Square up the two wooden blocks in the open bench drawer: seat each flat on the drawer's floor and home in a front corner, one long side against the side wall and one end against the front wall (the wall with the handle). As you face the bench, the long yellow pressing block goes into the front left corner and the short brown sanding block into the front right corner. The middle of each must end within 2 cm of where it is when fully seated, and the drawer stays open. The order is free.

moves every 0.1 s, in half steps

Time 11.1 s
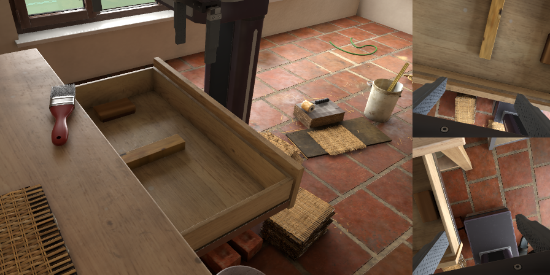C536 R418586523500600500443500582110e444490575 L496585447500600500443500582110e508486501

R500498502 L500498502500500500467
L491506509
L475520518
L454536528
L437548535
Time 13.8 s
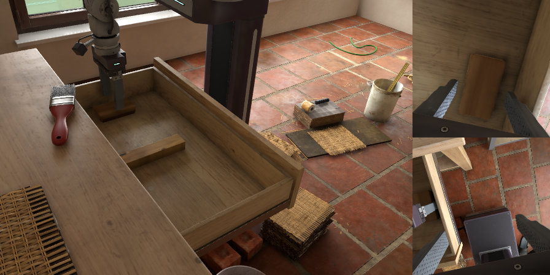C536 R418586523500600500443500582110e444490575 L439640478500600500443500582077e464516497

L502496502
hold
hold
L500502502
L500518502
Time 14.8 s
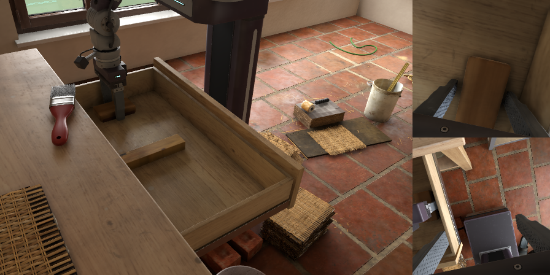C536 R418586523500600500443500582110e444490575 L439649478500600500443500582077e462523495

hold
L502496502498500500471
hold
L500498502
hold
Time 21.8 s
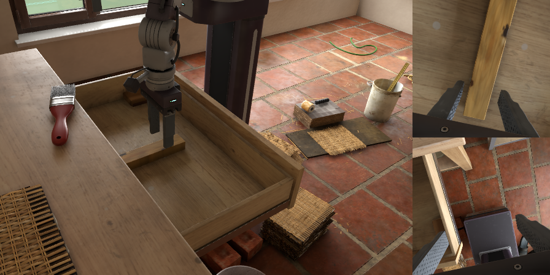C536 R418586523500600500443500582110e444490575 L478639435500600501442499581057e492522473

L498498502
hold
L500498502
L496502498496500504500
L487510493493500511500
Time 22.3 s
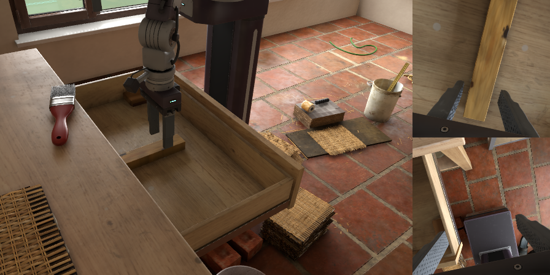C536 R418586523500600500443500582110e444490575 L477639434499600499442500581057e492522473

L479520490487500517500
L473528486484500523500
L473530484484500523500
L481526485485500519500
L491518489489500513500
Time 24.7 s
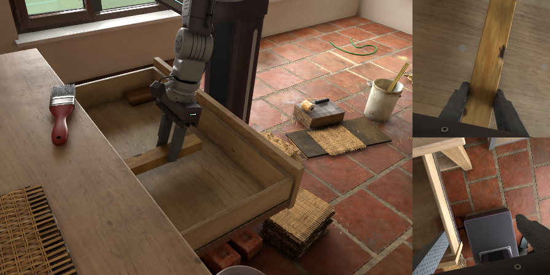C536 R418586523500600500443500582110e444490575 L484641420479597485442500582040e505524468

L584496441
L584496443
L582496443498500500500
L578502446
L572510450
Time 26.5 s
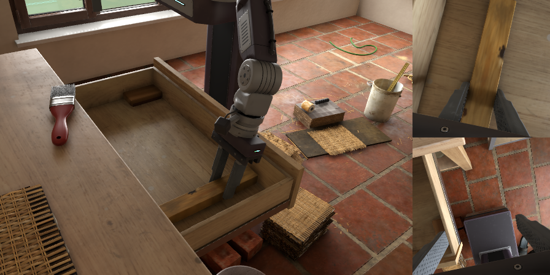C536 R418586523500600500443500582110e444490575 L514646399479597485442500582040e523547463

L511504511
L511502507
hold
L502500506500500500510
L502500506500502500509
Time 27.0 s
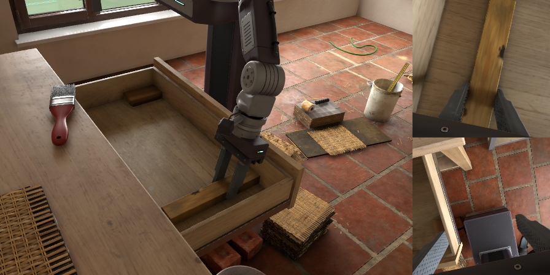C536 R418586523500600500443500582110e444490575 L516647400479597485442500581040e524546463

hold
L500496502
hold
hold
hold
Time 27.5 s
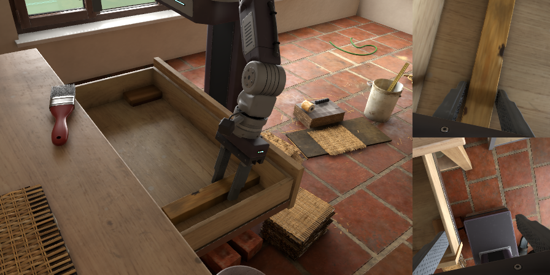C536 R418586523500600500443500582110e444490575 L516648400479597485443500582049e524547463

hold
L500474504
L500452504
L496446504498498496500
L491458507495498490500
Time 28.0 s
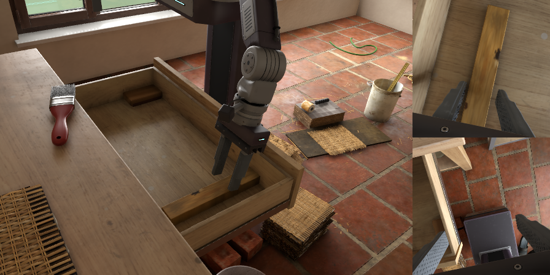C536 R418586523500600500443500582110e444490575 L516639400481597484442502582049e524539464

L485476507492498481500
L479492510490496473460
L475498512486496469460
L473496512485496467460
L471496512485496467478
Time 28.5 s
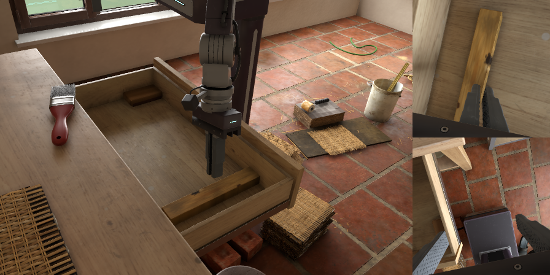C536 R418586523500600500443500582110e444490575 L509638402506596473443526578007e511528466

L471496512486496469500
L475502510486496473500
L482512505488496479500
L490532503493498487500
L500548498495498492500
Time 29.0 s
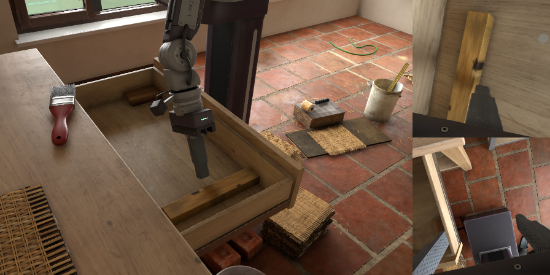C536 R418586523500600500443500582110e444490575 L504643404525590465448543574000e498530468

L513540487
L522520472
L531504463
L535500459
L537498457
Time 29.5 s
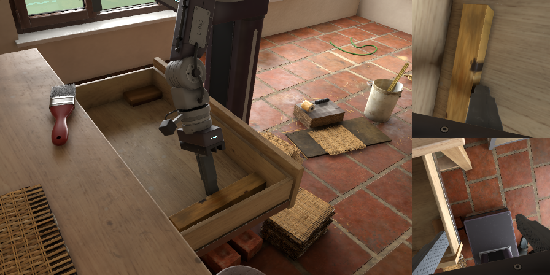C536 R418586523500600500443500582110e444490575 L511647395525590464448544573000e502540465

L537498455
L531496461
L524496472
L519496480
L513498487
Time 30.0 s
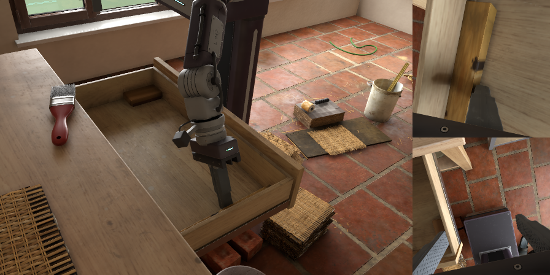C536 R418586523500600500443500582110e444490575 L517647387525590465448543573000e507549463

hold
hold
hold
L496484506
L487466519
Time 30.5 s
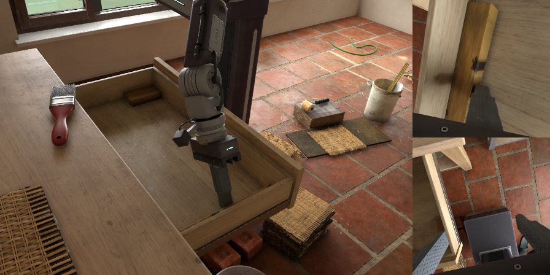C536 R418586523500600500443500582110e444490575 L517646388525590464448544573000e507548464

L484440527502502502500
L485422533506500504540
L491418541513500509540
L496426546521500514540
R502498502 L498432548528500520540
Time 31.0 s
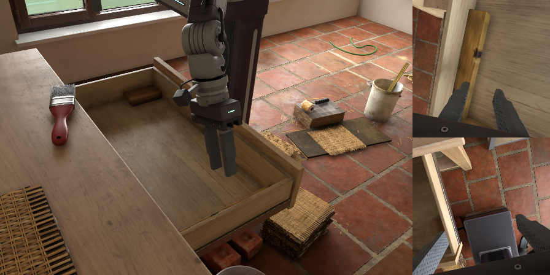C536 R418586523500600500443500582110e444490575 L514627397518595474445532578054e507528467

L498436550530500522540
L498434550530500522540
L496436548530500520530
L495446542525500516500
L497460532517500513500
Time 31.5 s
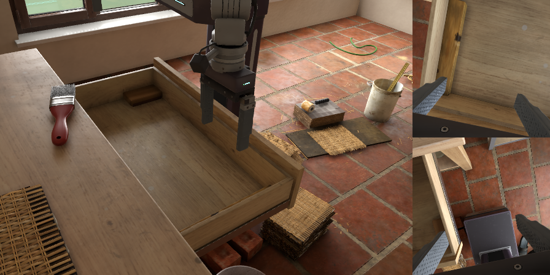C536 R418586523500600500443500582110e444490575 L514613408502600497443504582110e514520469

L499478518511500507500
hold
L500498504
hold
hold
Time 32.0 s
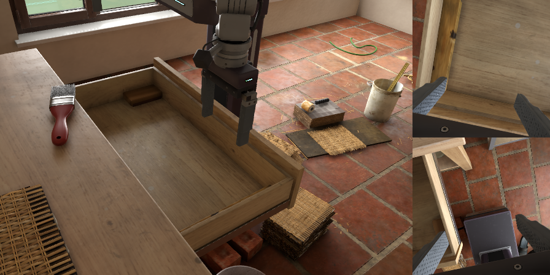C536 R418586523500600500443500582110e444490575 L514611409500600500442500582110e515520469

hold
hold
hold
hold
hold
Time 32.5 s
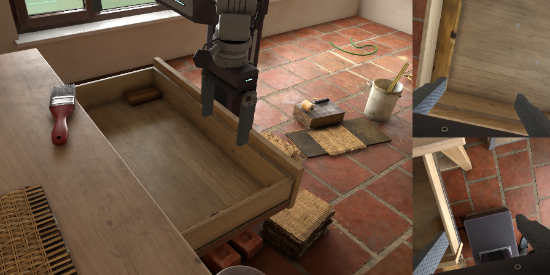C536 R418586523500600500443500582110e444490575 L514611409500600500442500582110e515520469

done
